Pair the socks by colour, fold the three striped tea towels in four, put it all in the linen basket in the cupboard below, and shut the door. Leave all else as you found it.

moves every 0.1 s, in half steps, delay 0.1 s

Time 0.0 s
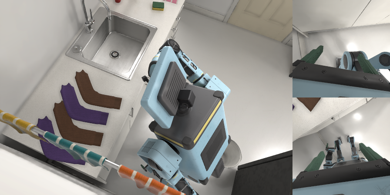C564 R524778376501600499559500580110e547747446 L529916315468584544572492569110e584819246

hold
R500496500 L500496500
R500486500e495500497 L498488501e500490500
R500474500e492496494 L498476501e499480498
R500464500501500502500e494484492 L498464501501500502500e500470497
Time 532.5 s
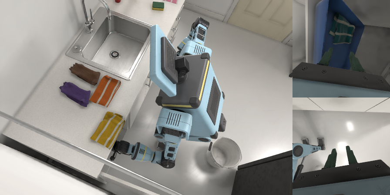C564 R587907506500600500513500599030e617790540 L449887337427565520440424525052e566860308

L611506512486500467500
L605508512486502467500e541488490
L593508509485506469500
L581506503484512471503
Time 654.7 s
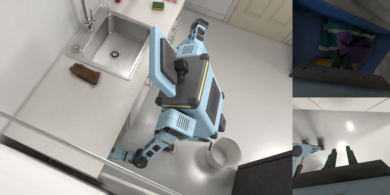C564 R587909506500600500513500599030e616792541 L418904335463592514415460535009e513849307

L500500500
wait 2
L503500500500500497510
L506502498499502496522
L505502496499502496500
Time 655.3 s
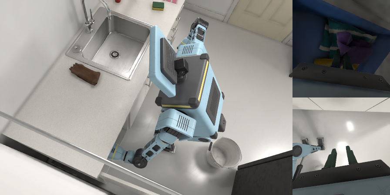C564 R587909506500600500513500599030e616792541 L419904335464592514415461535021e513849307

L505500496499500496518
L506500498
L507498496502500499505
L507480496505500509500
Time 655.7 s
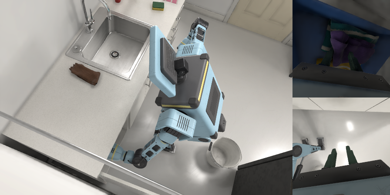C564 R587909506500600500513500599030e616792541 L420905334466593514414464535049e513849306

L506460498509500521503
L506454498512500527500e545502460
L504454499510500528500
L506458501510500528500
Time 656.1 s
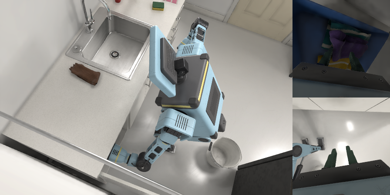C564 R587909506500600500513500599030e617792541 L421896334452586520421448532052e522849299

L507462502512502527500
L507464502513502528500
L507468502512500527500
L504482502507500515500
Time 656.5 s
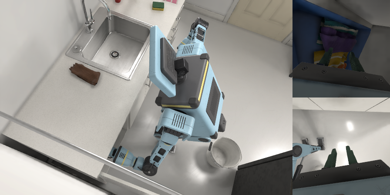C564 R587909506500600500513500599030e617792541 L423888334436572527434431528052e532851295

L501494502502500506500
hold
hold
hold
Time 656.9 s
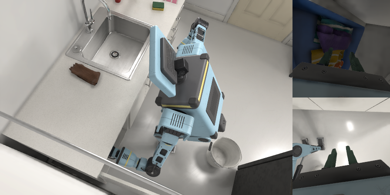C564 R587909506500600500513500599030e617792541 L423886334433568529437427526052e533852295

hold
L499500498
hold
L499500498
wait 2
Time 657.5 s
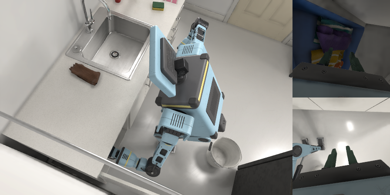C564 R587909506500600500513500599030e617792541 L423886334433568528437427526052e533851295

L522496495501500502503
L545494489501500504500
L569492487504500507500
L584490488504498507500
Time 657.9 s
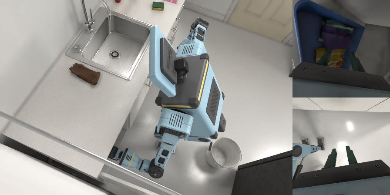C564 R587909506500600500513500599030e617792541 L432885332431566529439425525055e543851291

L590496493
L592500499497500497500
L596504506493500485500e565486485
L600508514490500475500
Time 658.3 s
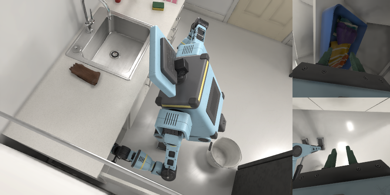C564 R587909506500600500513500599030e617792541 L452885331432568527437427526055e561850288

L601510518489500470500
L596510519489500470500
L587510514489500470500
L576512507489500470500
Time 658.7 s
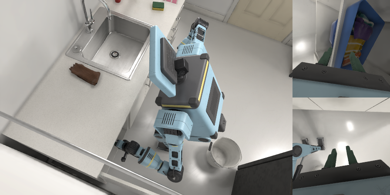C564 R587909506500600500513500599030e617792541 L473886335449583521423444531055e569848287

L568510504487500469500
L565508501487500469500e486490486
L562508500487500469500
L558508499487500469500
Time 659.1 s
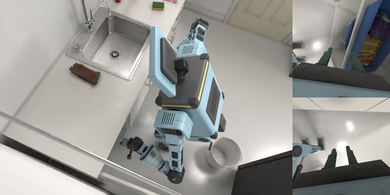C564 R587909506500600500513500599030e617792541 L488888335469594512413466536055e567846284

L551506496489500470500
L545506494489500470503
L532504495491500476500
L519502495494500484500
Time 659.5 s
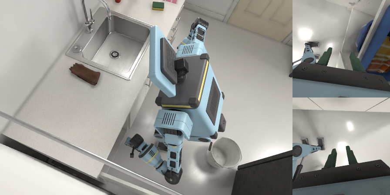C564 R587909506500600500513500599030e617792541 L497889334488599504408487537058e563846284

L510502497
L502500499497500497500
L500500500
hold
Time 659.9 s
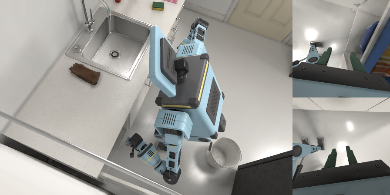C564 R587909506500600500513500599030e617792541 L499889334492600503408492537058e561846284

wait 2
R500496500 L500496500
R498486501e502486499 L498486501501500502500e509496511
R497472500e506474498 L497470500e512490521
R498458501e504460499 L497458500e512484524
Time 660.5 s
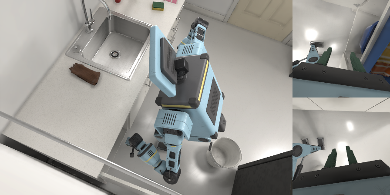C564 R586906506500600500513500599030e617789541 L498887334492600503408491537058e563845286

R498448501501500502500e500448500 L498448501e506482523
R497450500e500450500 L498450501e505478522
R499456498e504456499 L500456500e507474518
R503456500e509458498 L500456500e506472516
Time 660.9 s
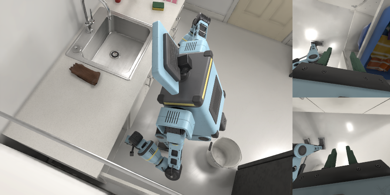C564 R586896506499600501513499599030e617778541 L498876334492600503408491537058e564841291

R498456501e509458498 L500456500e506472516
R499458498e509460498 L500458500e507472518
R502460499e510460497 L500458500e509472521
R501462502e515466496 L502462499e513472523
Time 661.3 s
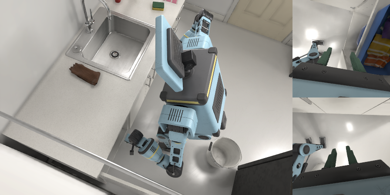C564 R586886506499600501513499599030e618769540 L498866334492600503408491537058e565834295

R504472499499500498500e521478493 L502474499e518474524
R503488497 L504490499e515490524
R504500499 Le507504515
hold
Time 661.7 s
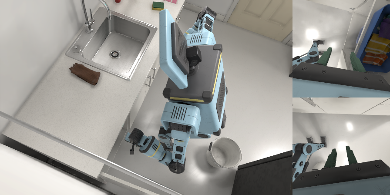C564 R587881506500600500513500599030e621766539 L499862334492600503408491537058e568832299

L497498500
hold
L500498500
L500482500503502497500e487492487
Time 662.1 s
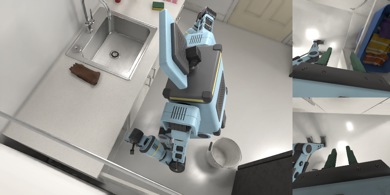C564 R587881506500600500512500599030e621766539 L499862334492600503408491537058e568832299

L497460500511502494500e471484472
L494436499516502492500e455474454
L494418502522502489500e443462441
L493408504524502488500e438452434
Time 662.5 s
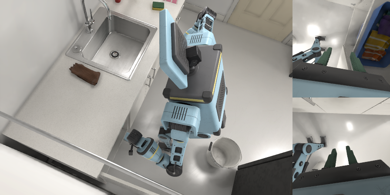C564 R587881506500600500513500599030e621766539 L498849334498599515408492538058e559826290

L493406504522504489500e439442436
L493404504519504492500e442430433
L493398504515502496500e444418432
L493402504513500497500e452410436
